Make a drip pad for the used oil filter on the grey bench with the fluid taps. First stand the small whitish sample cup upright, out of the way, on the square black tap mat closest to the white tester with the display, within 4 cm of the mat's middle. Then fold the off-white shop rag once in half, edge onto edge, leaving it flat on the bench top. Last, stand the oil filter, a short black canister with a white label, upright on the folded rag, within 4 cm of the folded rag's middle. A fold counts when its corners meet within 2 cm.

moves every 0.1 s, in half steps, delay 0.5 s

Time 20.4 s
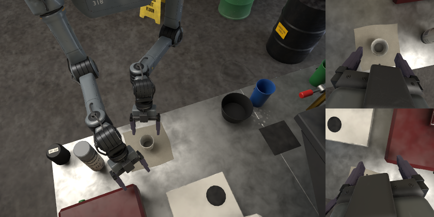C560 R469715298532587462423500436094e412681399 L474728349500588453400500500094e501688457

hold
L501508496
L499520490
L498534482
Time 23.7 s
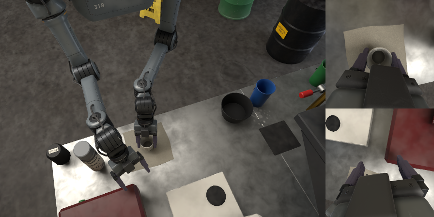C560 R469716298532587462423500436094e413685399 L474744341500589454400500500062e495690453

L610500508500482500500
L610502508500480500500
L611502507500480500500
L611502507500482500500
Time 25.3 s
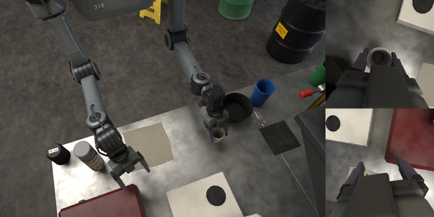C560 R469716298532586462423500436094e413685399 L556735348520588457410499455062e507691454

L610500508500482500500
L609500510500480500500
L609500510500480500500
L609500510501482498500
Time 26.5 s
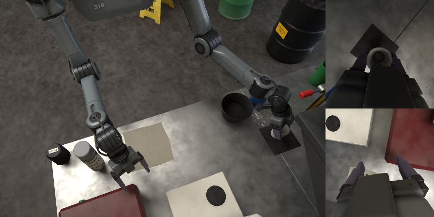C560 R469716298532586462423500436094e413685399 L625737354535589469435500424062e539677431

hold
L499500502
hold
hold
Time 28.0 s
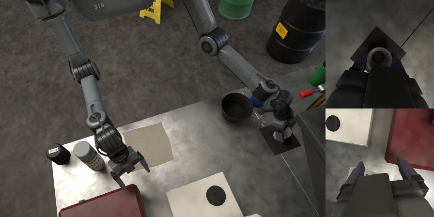C560 R469716298532587462423500436094e413685399 L631744355536588469436500423063e545672429

R497500505499500504500 L488484507
R496500509500498507500 L478464514
R496498514499498512500 L469444520502500501474
R496498521499496516500 L457448517503508499500
R492500526499496519500 L446462509502518497500
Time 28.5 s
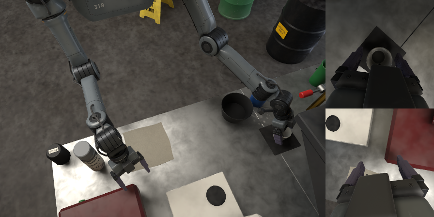C560 R469716298532587462423500436094e413685399 L631745355536588469436500423094e545672429

R492502530498494521500 L433482503505528496500
R492504530500494522500 L429496498505532496500
R491506528500494522500 L426504496505534496500
R491506528498492521500 L424506495505536496500
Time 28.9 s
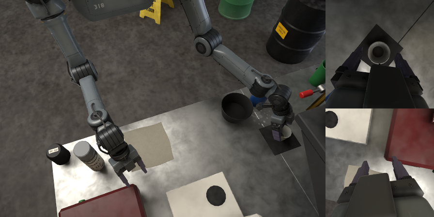C560 R468716299529588461424497435068e410685399 L627739357536588469436500423094e539678433

R493508529501488517500 L422506494505536496500
R495508526503482509500 L422506494505534496500
R496510524503478507500 L425506493506534494500
R496514524504478508500 L424506495506536494500
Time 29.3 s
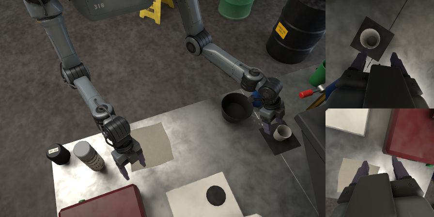C560 R466717306515591461428483432068e402686396 L613732358532588466423504437068e530684440

R496514524504478508500 L421506495505536496500
R496514524504476505500 L422506494505534496500
R494516523503478507500 L424506495505534496500
R494520523503478507500 L423506497505534496500
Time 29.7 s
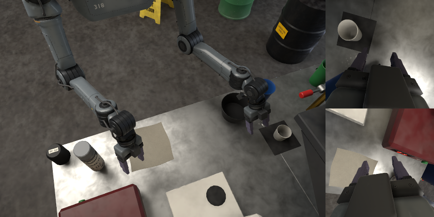C560 R465718312507592462436475427068e398686395 L598733357526589462410508457068e522688446

R496518521503478507500 L423506497507534497500
R494520523504478508500 L424506495507536497500
R494520520504478508500 L424506495505536496500
R496518521503478507500 L423504497505534496500
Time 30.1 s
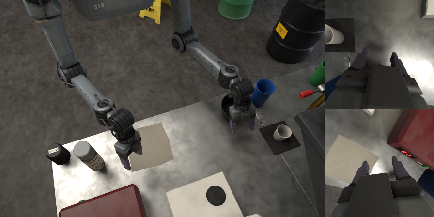C560 R464721317509594466453474416068e398688400 L578734356519590460402514486068e515690451

R494518523503478507500 L423504497505534496500
R493520522504478505500 L423506497505536496500
R493520522506478506500 L423506497505536496500
R493520524504478508500 L423506497505534496500
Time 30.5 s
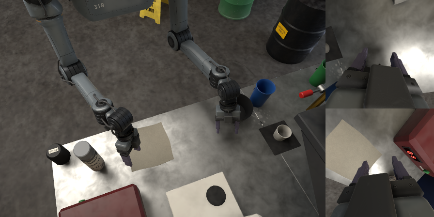C560 R462725322509595470469474408068e397689404 L561735355511591460402517513068e510691454

R494518523503478507500 L423506497506534494500
R493518522503478507500 L423506497506534494500
R494520520503478507500 L425506498505536496500
R494520520504478508500 L425506498505536496500
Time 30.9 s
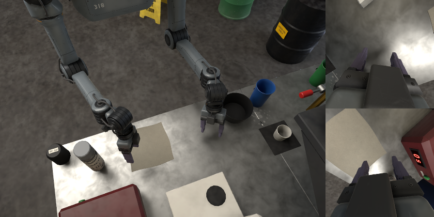C560 R461729327509596473485475404068e397690407 L547736354504592461409519536068e507692457

R494520520504478508500 L423504497507534497500
R496520517503478507500 L425504498507534497500
R496524514506480506500 L423504497505534496500
R496526514508484506500 L425506498505534496500
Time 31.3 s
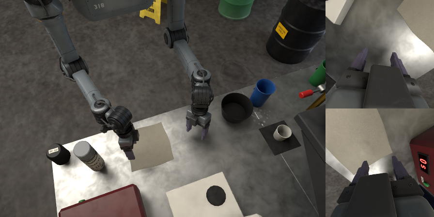C560 R459734332508597478505478403068e397690410 L527738353498594466424521562068e506692458

R498530511513490506500 L433512496507534497500
R497534508517496507500 L440522496510530499500
R498530503517500507500 L457532496516520501500
R501526503514500504500 L474538495523506506500
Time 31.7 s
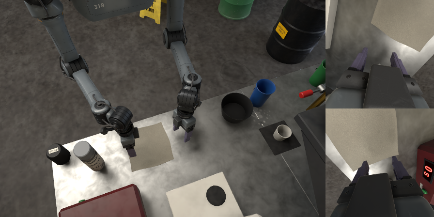C560 R458738336506598482522481404068e396691412 L511739352492596471444519581068e504691455

R500518500511500502500 L485532497522500507500
R500512500506500502500 L493522500514500504500
L499514502506500502500
L500506500502500501500
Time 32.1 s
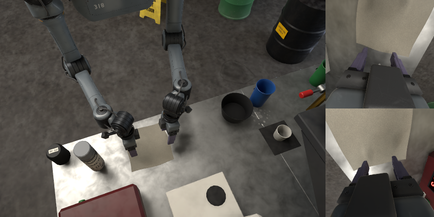C560 R457744339503599490531489406068e400690411 L497741351488597478464517592068e502690450

R500500500500500500500
R498500499
hold
R500504500 L500504500
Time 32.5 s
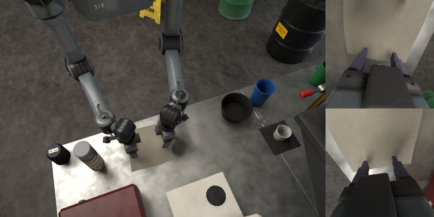C560 R457749339500600500531500405068e404689409 L491749350484598494469501595068e500688442

R499510502500502500500 L501510498500502500500
R498514503500504500500 L501514498
R498516503 L501514498500502500500
R499512502500502500500 L501510498
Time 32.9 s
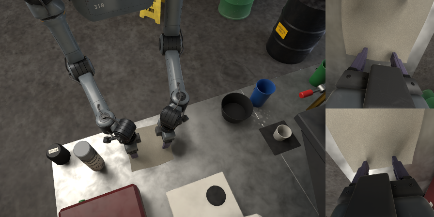C560 R457750339500600500531500405068e404689408 L491749350483598495469500595068e500687441

R500508500 L501510498
R499508502 L499508502
hold
R498506503 L499506504
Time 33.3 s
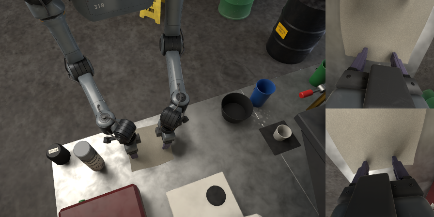C560 R457751339500600500530500405068e403689408 L491751350483598495470500595068e501687441

hold
hold
hold
R498504503
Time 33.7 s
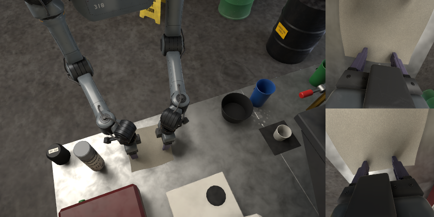C560 R457752339500600500529500404068e403689408 L491752349483598495471500596068e501687440

R498504503500500500490 L501506503500500500490
R499506502
R500506500502500501490 L501508503500500500490
R500506500502500501490 L500506500
R500506500500500500490
R499506502500500500490 L502508501500500500490
R499506502500500500490 L502508501500500500490
R499506502500500500490 L502506501500500500490
R499506502502500501490 L502506501
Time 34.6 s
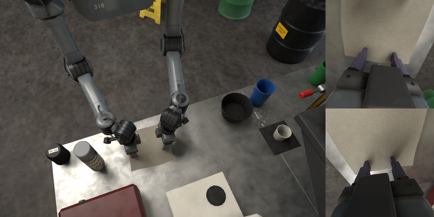C560 R457752339500600500529500404058e403689408 L491752349483598495471500596068e502687440

R499506502502500501490 L500508500500500500490
R500506500500500500490 L500508500500500500490
R500506500500500500490 L502508501502500501490
R499506502500500500491
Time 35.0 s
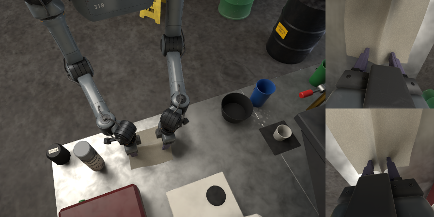C560 R457752338500600500529500404040e403689407 L492752349483598495471500596058e502687439

R499506502501500498492 L502508501
R499506502503500499495 L502508501500500500490
R499508502502500501500 L502508501500500500490
R500506500 L502508501500500500490
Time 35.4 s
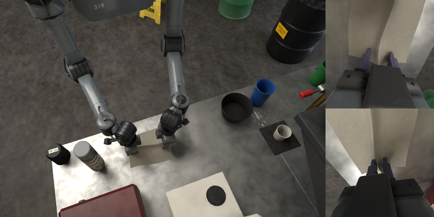C560 R457752338500600500529500404019e403689407 L492752348483598495471500596048e502686439

L502508501500498500490
R500506500
L501506503502500501490
L499506504502500501490
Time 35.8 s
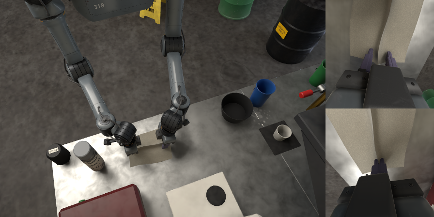C560 R458752337500600500529500404003e404689406 L492752348483598495471500596038e502686438

L501506503500500500490
hold
L499506504500500500490
L499506504500500500491
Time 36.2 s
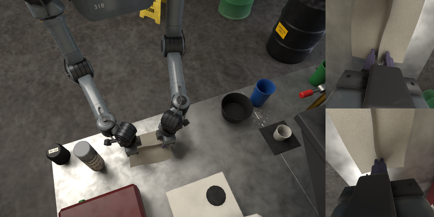C560 R458752337500600500529500404003e404689406 L492752347483598495471500596028e502686438

L499506504502500501493
L501506503502500501495
hold
hold
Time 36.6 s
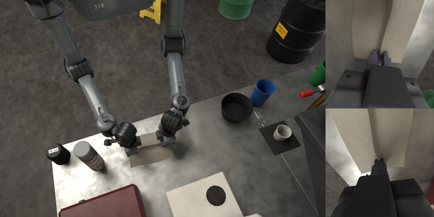C560 R458752337500600500529500404003e404689406 L492752347483598495471500596018e502686437

R500498500498500499500 L502498501498498499500
R501486496494500498500 L501486498495498497500
R502466489488500497500 L503466492491500496500
R504450483486500496500 L504450483485500497500
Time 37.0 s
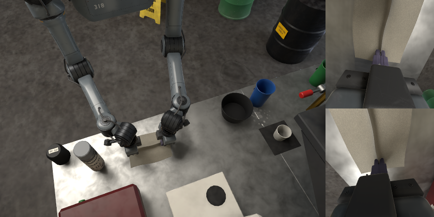C560 R458752337500600500529500404003e404689406 L492752347483598495471500596003e502686437

R504444483483500496500 L505444482483500496500
R507442483483500496500 L507444483483500493500
R504444483482500495500 L504444483482500495500
R503446485480500494500 L504446486482500495500
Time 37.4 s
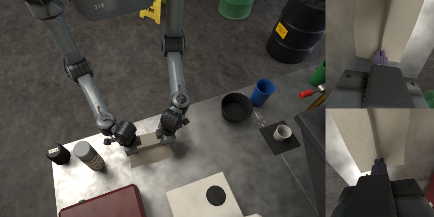C560 R458750336501600497529497404003e403689406 L492750347485599492471503596003e502687438

R499466497476500493500 L501466498476500493500
R498490511472500491500 L498490511472500491500
R493512524472500491500 L493512524472500491500
R493524529472500491500 L491526528471502493500
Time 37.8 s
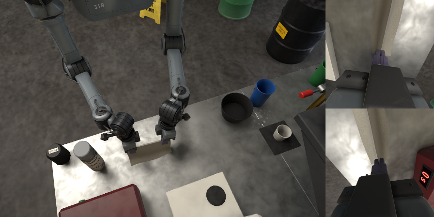C560 R459739333504599486529486405003e401690408 L493739343488598481471514595003e502688441

R493530529476500493500 L491530528474502495500
R491532528480498494500 L491530528479500496500
R492530526483498493500 L492528526482500495500
R492530526483500493500 L494530527482500495500
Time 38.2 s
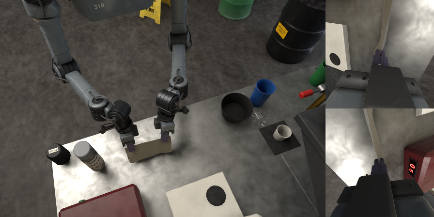C560 R459731332509594468527467410003e388690407 L494731343493593464472532590003e510690449

R492530526483500493500 L494530527482500495500
R489530527483500496500 L494528527482500495500
R489530527483500496500 L492528526483500496500
R491530528484500494500 L495528526483500496500
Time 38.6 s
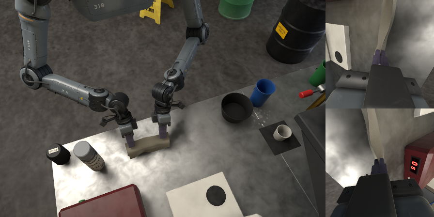C560 R457738339515585450525448418003e364680393 L491737349498584446475552582003e532688459

R493524522486500496500 L494524523486500496500
R496518517489500498500 L495518518491500496500
R496510509 L497510508494500498500
R499502504497500501500
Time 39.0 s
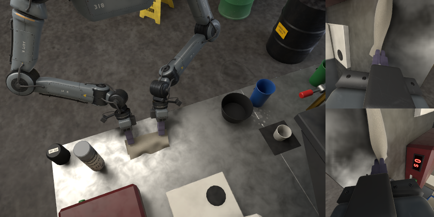C560 R456743344518579441523438425003e361670379 L490743355501577437477562575003e543684460

R500500500
hold
L500498500
R501492496 L501492496
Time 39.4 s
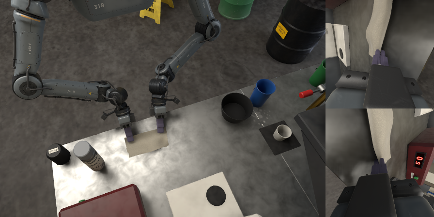C560 R454749349521571433521430432003e368668373 L488748360503570429480570568003e544684462

R503482488503500499500 L505482489
R506468477504500501500 L507468478503500499500
R508456470504500501500 L508456470506500502500
R510450463504500501500 L510450463506500502500
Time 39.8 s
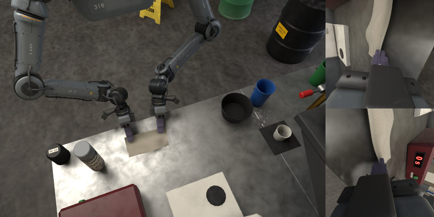C560 R454749349520571432521429432003e369668373 L488748360503570429479570568003e543684462

R511452462506500502500 L511452462504500501500
R511458462506500502500 L511456459506500502500
R514462461506500502500 L511462459508500503500
R513466458506500502500 L512466460508500503500
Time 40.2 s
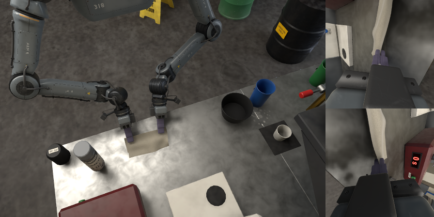C560 R455745347520572434521431431003e366667372 L489744357503571429480570569003e544683461

R512470457506500502500 L512472460506500502500
R510476463506500502500 L512478465506500502500
R507484471504500501500 L509484472
R504492483 L504492486502500501500
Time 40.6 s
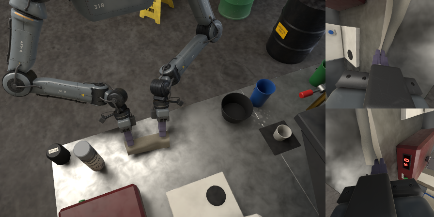C560 R458734338519575437522434428003e361667376 L492733348502574433478566572003e545683457

hold
L498500499
hold
hold
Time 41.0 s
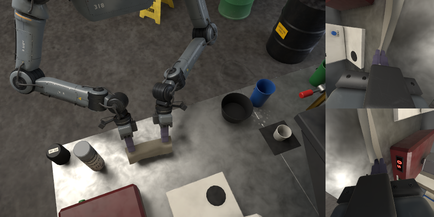C560 R460728330518578440522438425003e362673383 L494727340501577436478562575003e539685454

hold
hold
hold
R500500500502500501500
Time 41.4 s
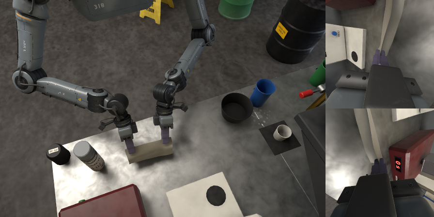C560 R460727328518579441522438425003e363675384 L495726338501578437477562575003e538685453

hold
hold
hold
hold
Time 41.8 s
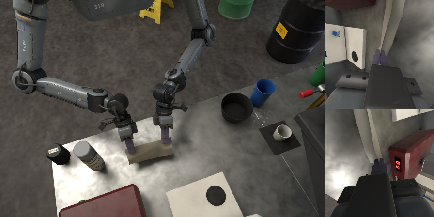C560 R460727328518579441522438425003e363675384 L495726338501578437477562575003e538685452

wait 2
R500510500496500499500 L500510500498500499500
R502522501494500498500 L500522500494500498500
R498530503492500497500 L501532503492500497500
R498532511489498498500 L501534510491500496500
R493528522489498498500 L494530523489500498500
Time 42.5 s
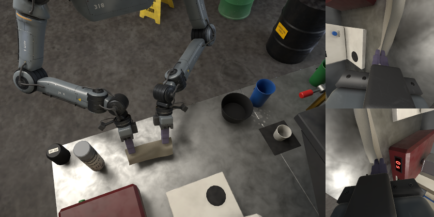C560 R460727328518579441523439424003e364675384 L495726338501578437477562575003e538685452

R489522534492500497500 L491524535491500499500
R489518541494500498500 L489518541494500498500
R488518540496500499500 L489518541495500497500
R488518540 L488518540
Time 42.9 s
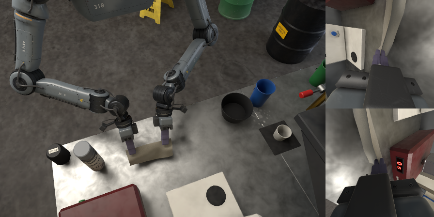C560 R461730328518577439522436426003e363672380 L495730338502576435478564574003e540684452

R487520542 L488518540
R489522538 L489522538
R491524535 L489526534
R492528530 L492530530
